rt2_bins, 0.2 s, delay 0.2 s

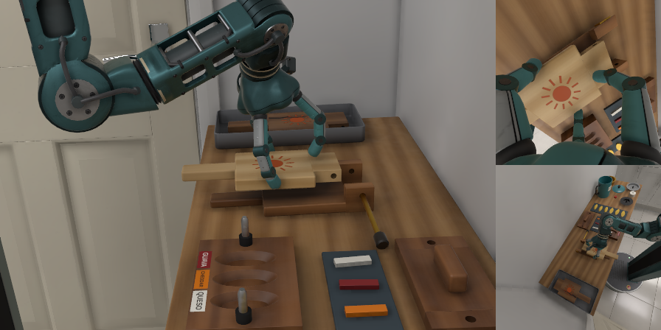R 398 73 78, 31 -6 -95, 29 -94 16, 99, tips 0 -71 152, 30 17 151, -59 34 152. Base. Camera 153 -772 453, 18 90 -40, 97 -22 -5

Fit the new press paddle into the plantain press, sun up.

0 135 126 124 128 125 130 109 128 128 128 128 128 128 128 128 128 128 128 128
